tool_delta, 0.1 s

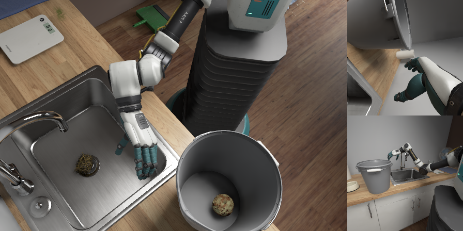R -32 791 263, -31 76 -58, 76 -17 -63, 86, tips 15 -3 124, 21 98 126, 4 98 125, -12 98 121, -28 98 105. Camera 1956, 8 89 45, 100 -9 0

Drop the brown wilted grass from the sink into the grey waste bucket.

R519462535504501498501t500500500i500500500m500499500l500499500
